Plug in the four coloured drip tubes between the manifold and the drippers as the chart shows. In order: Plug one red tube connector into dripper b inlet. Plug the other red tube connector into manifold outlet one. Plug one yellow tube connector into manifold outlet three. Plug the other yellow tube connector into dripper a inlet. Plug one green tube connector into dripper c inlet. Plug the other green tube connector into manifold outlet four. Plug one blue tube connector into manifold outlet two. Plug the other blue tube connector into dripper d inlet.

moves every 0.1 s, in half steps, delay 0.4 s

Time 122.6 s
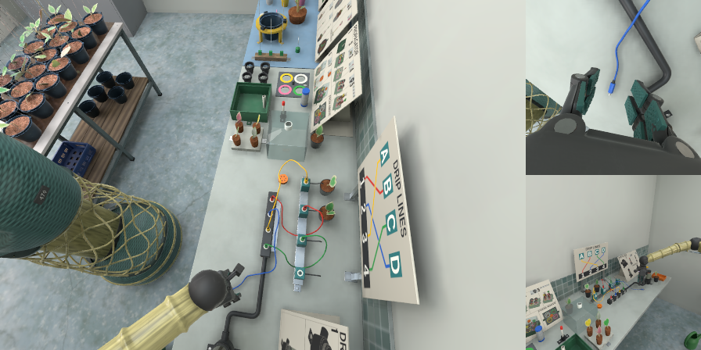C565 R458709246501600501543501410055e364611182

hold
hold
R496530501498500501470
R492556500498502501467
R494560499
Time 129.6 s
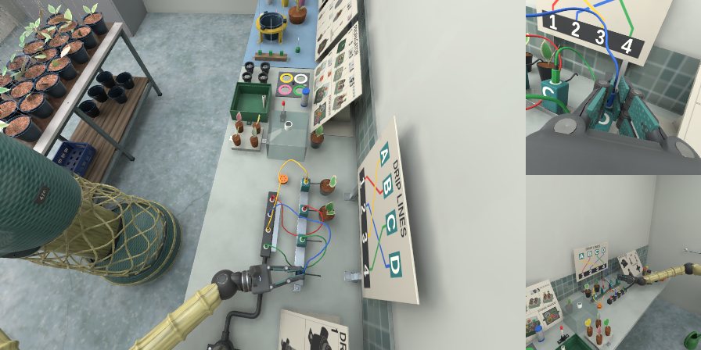C565 R513702257599502512512500401011e362671181

R500498502
hold
R486496499500500502500
R460484495499500504500
R446468493497500512504
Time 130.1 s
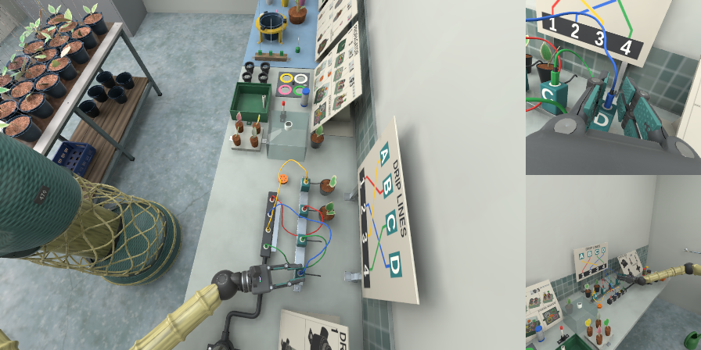C565 R513701257599501513513500401025e362671181

R449452498496500524500
R455442498496500532500e486396466
R451442500496500534510e484392472
R429442504496500536500e476388470
R410442507496500536512
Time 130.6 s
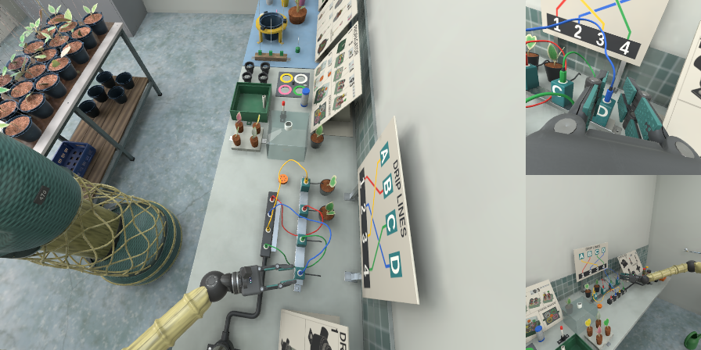C565 R503695255599510512512500401029e358660173

R394450514496498532500e460416470
R387454518495498528512e454432468
R383462517495500528500e454440470
R385462518496500526508
R401468517497500522500
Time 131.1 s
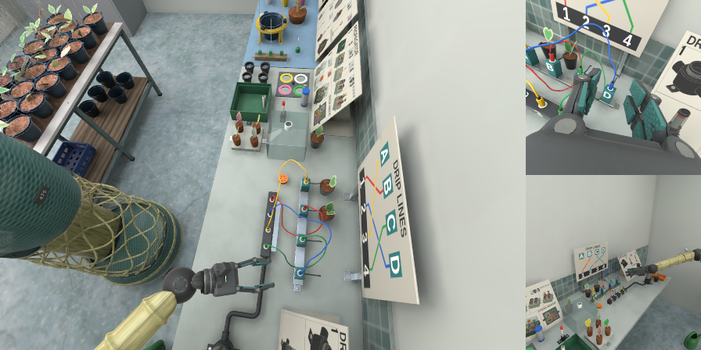C565 R482680257591539511512500401051e350634164

R425474513498500518500
R459486509
R487496503
hold
hold
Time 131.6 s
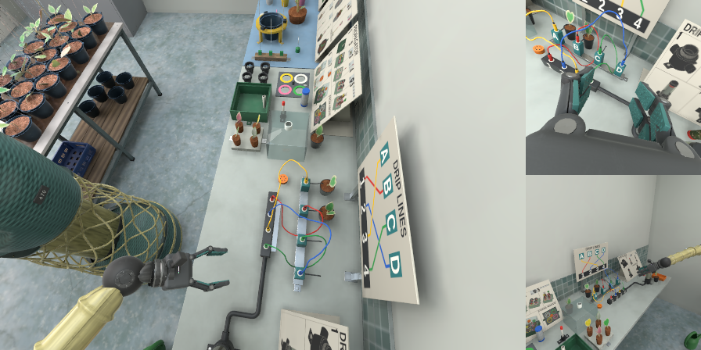C565 R454671261582557510512500401070e339621158

hold
hold
hold
hold
hold
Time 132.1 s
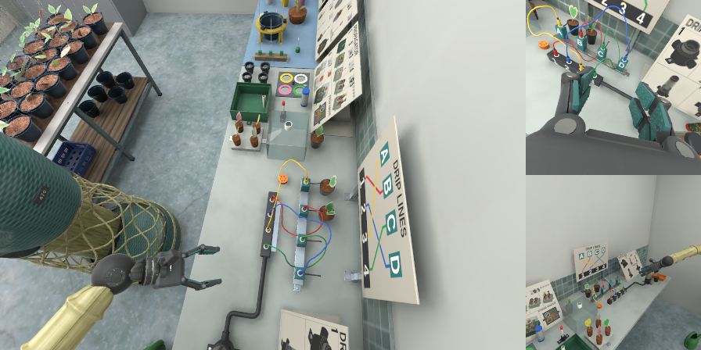C565 R453671261581558510512500401070e338620158

hold
hold
hold
hold
hold
